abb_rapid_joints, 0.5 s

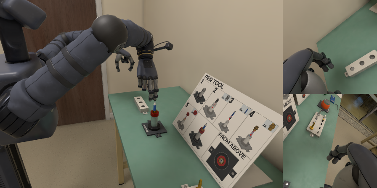R joints 129 6 -122 80 120 -110 157, 507 -103 233, 1 0 -100, -19 -98 0, 62, tips 14 8 125, 24 85 125, 6 86 125, -10 41 66, -22 40 59. L joints 122 70 -102 122 79 -76 53, 489 284 217, 0 0 -100, -100 1 0, 50, tips 15 -14 124, 24 -79 126, 6 -79 125, -10 -40 66, -21 -39 59. Torso joints 629. Base. Camera 252 -759 564, 28 86 -43, 95 -31 1
T_ROB_R: MoveAbsJ [129.2,6.1,-122.1,80.0,120.4,-110.2,157.1], vmax, fine, tool0;
T_ROB_R: g_MoveTo 62.2;
T_ROB_R: Set_thumb [14.5,8.3,124.6];
T_ROB_R: Set_index [23.8,85.3,125.4];
T_ROB_R: Set_middle [5.8,85.6,125.5];
T_ROB_R: Set_ring [-9.8,40.6,65.6];
T_ROB_R: Set_little [-21.8,39.6,58.8];
T_ROB_L: MoveAbsJ [121.8,70.1,-102.2,121.9,79.4,-76.4,52.9], vmax, fine, tool0;
T_ROB_L: g_MoveTo 50.4;
T_ROB_L: Set_thumb [15.2,-13.9,124.5];
T_ROB_L: Set_index [23.6,-79.1,125.8];
T_ROB_L: Set_middle [5.9,-79.5,125.3];
T_ROB_L: Set_ring [-9.7,-40.2,65.8];
T_ROB_L: Set_little [-21.0,-39.1,59.3];
Set_torso [629.0];
Set_base [0.0,0.0,0.0];

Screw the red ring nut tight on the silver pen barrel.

T_ROB_R: MoveAbsJ [130.9,9.2,-121.5,85.0,118.6,-109.6,154.6], vmax, fine, tool0;
T_ROB_R: Set_thumb [14.1,7.9,124.4];
T_ROB_R: Set_index [24.4,85.7,125.3];
T_ROB_R: Set_middle [5.8,85.9,125.4];
T_ROB_R: Set_ring [-9.8,40.7,65.3];
T_ROB_R: Set_little [-21.3,39.6,59.3];
T_ROB_L: MoveAbsJ [121.9,70.1,-102.2,121.9,79.4,-76.5,52.9], vmax, fine, tool0;
T_ROB_L: Set_thumb [15.3,-13.8,123.7];
T_ROB_L: Set_index [23.6,-79.3,125.8];
T_ROB_L: Set_middle [5.8,-79.6,125.9];
T_ROB_L: Set_ring [-9.8,-40.2,65.3];
T_ROB_L: Set_little [-20.7,-39.1,59.4];
